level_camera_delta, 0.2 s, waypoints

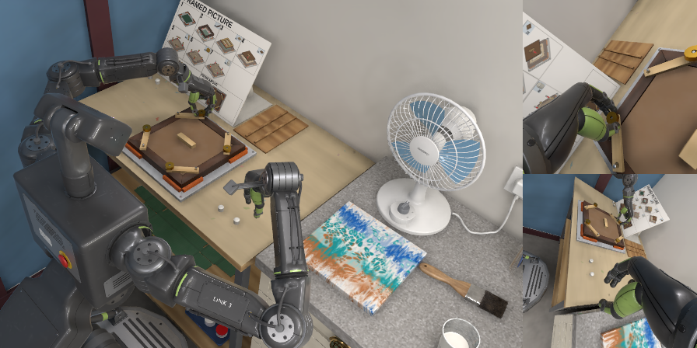R 65 994 902, 0 100 0, -27 0 96, 31, tips 15 24 124, 23 70 125, 6 70 125, -10 41 66, -21 39 59. L -100 1128 1420, -1 100 0, -93 -1 -37, 17, tips 16 -30 125, 24 -61 126, 6 -63 125, -10 -40 60, -21 -39 54. Base. Camera 1191, 6 70 71, 100 -8 0

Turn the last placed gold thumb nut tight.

R500500500t500500500i501500500m499500500r500500500l499500499 L501500501499544499485t500487497i499507498m500505498r500499499l500500499 B500500500
